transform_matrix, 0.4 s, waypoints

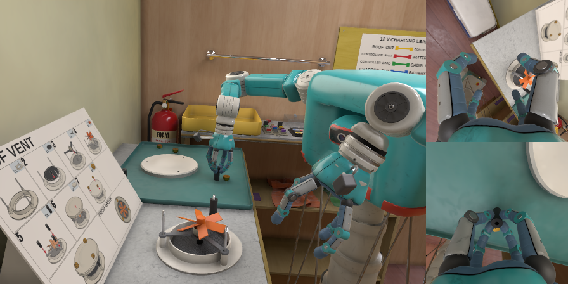R 362 -299 48, 9 -1 -100, -71 -70 -6, 16, tips 0 -15 123, 15 0 124, 0 14 124, -14 0 124. L 436 293 190, 42 -19 -89, 91 5 42, 90, tips 0 52 124, 51 0 123, 0 -51 123, -51 0 123. Base. Camera 727 672 454, -32 -90 -29, -95 31 6
right matrix: 0.695 -0.714 0.087 0.362 -0.716 -0.698 -0.008 -0.299 0.066 -0.057 -0.996 0.048; gripper: 0.016; thumb: 0.000 -0.015 0.123; index: 0.015 0.000 0.124; middle: 0.000 0.014 0.124; ring: -0.014 0.000 0.124
left matrix: 0.032 0.907 0.421 0.436 0.981 0.052 -0.187 0.293 -0.191 0.419 -0.888 0.190; gripper: 0.090; thumb: 0.000 0.052 0.124; index: 0.051 0.000 0.123; middle: 0.000 -0.051 0.123; ring: -0.051 0.000 0.123
base: 0.000 0.000 0.000

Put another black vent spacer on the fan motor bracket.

right matrix: 0.716 -0.693 0.087 0.381 -0.695 -0.719 -0.005 -0.279 0.066 -0.057 -0.996 0.099; gripper: 0.000; thumb: 0.000 0.003 0.113; index: -0.010 0.000 0.108; middle: 0.000 -0.011 0.108; ring: 0.009 0.000 0.109
left matrix: 0.032 0.907 0.420 0.436 0.981 0.052 -0.187 0.293 -0.191 0.418 -0.888 0.190; thumb: 0.000 0.052 0.123
